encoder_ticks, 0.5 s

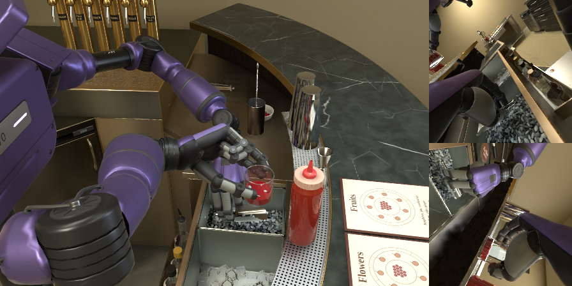R joints 107 4 -109 114 -161 76 -148, 750 148 1170, 91 -23 -36, 24 97 0, 74, tips 26 29 218, 42 129 219, 11 129 219, -18 75 98, -39 73 89. L joints 64 66 -86 103 119 -41 -79, 646 347 828, 18 -17 -97, -2 98 -18, 10, tips 26 -63 218, 42 -98 220, 11 -99 219, -18 -75 98, -39 -73 89. Torso joints 517. Camera 790 -718 1926, -14 80 -59, 99 15 -3
3265,2097,811,3343,221,2908,361,74,26,29,218,42,129,219,11,129,219,-18,75,98,-39,73,89,2782,2800,1074,3222,3407,1582,1146,10,26,-63,218,42,-98,220,11,-99,219,-18,-75,98,-39,-73,89,517

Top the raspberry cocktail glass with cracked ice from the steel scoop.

3265,2097,811,3343,221,2909,361,59,28,60,212,40,114,216,10,114,215,-18,75,98,-38,72,90,2790,2789,1083,3207,3409,1522,1102,0,29,-92,208,38,-83,215,10,-87,213,-18,-75,98,-38,-73,89,517
